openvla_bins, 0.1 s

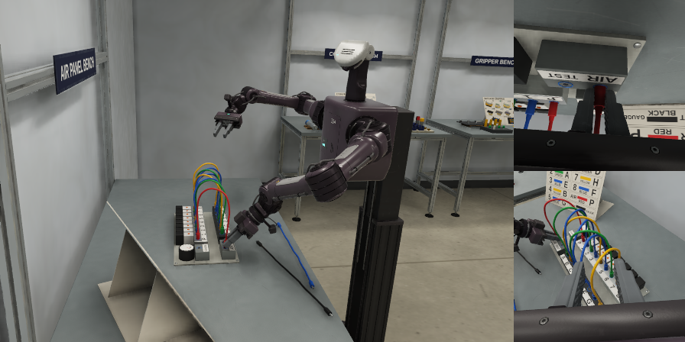R -152 -155 1803, -31 68 -66, -94 -14 30, 33. L -104 248 1486, -72 68 8, 18 30 -94, 11. Base. Camera 742, 5 -95 -30

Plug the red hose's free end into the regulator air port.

128 128 128 128 128 128 77 128 127 128 127 128 127 59 128 128 128
